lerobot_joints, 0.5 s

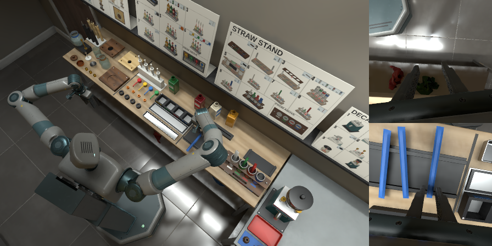R joints -48 139 29 106 115 -55 52, 587 -345 57, 3 0 -100, 20 98 0, 25. L joints 102 80 -93 129 -83 96 -131, 422 426 85, 0 0 -100, 0 100 0, 55. Torso joints 550. Base. Camera -37 -578 1488, 40 22 -89, 46 -89 -2
{"right_j1.pos": -47.6, "right_j2.pos": 139.0, "right_j3.pos": 29.5, "right_j4.pos": 106.0, "right_j5.pos": 114.7, "right_j6.pos": -55.4, "right_j7.pos": 52.4, "right_grip.pos": 20, "left_j1.pos": 102.4, "left_j2.pos": 80.1, "left_j3.pos": -93.0, "left_j4.pos": 128.5, "left_j5.pos": -82.8, "left_j6.pos": 95.7, "left_j7.pos": -131.4, "left_grip.pos": 43, "t1.pos": 550.1, "forward.pos": 0.0, "left.pos": 0.0, "turn_left.pos": 0.0}

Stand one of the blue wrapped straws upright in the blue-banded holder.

{"right_j1.pos": -50.7, "right_j2.pos": 139.4, "right_j3.pos": 28.4, "right_j4.pos": 106.4, "right_j5.pos": 111.8, "right_j6.pos": -51.6, "right_j7.pos": 54.2, "right_grip.pos": 20, "left_j1.pos": 102.4, "left_j2.pos": 80.1, "left_j3.pos": -93.0, "left_j4.pos": 128.6, "left_j5.pos": -82.8, "left_j6.pos": 95.7, "left_j7.pos": -131.4, "left_grip.pos": 43, "t1.pos": 550.2, "forward.pos": 0.1, "left.pos": 0.0, "turn_left.pos": 0.0}
